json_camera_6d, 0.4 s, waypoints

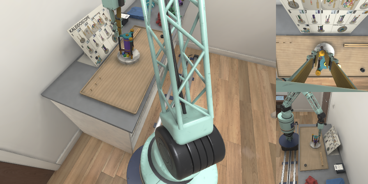R -135 -409 893, 0 57 82, 50 -71 49, 26. Base. Camera 718, 0 -58 -82
{"arm": {"position": [-0.135, -0.409, 0.893], "rotation": [-0.866, -0.412, 0.285, 0.501, -0.712, 0.492], "gripper": 0.026}, "base": [0.000, 0.000, 0.000]}

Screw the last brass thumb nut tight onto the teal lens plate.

{"arm": {"position": [-0.135, -0.409, 0.893], "rotation": [-0.512, -0.707, 0.487, 0.859, -0.419, 0.294], "gripper": 0.017}, "base": [0.000, 0.000, 0.000]}
